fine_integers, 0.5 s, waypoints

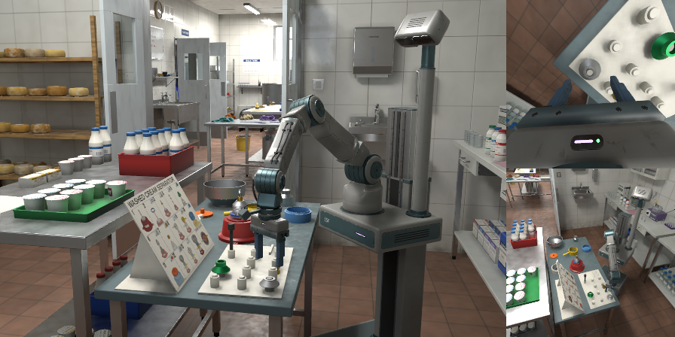R 605 266 104, -1 -1 -100, 25 -97 0, 74. Base. Camera 1249 1441 609, -44 -88 -18, -89 45 0
60481,26642,10431,31105,3972,-125,7386,0,0,0

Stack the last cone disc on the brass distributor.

60504,26802,3692,31178,3986,-46,7386,-11,0,-6
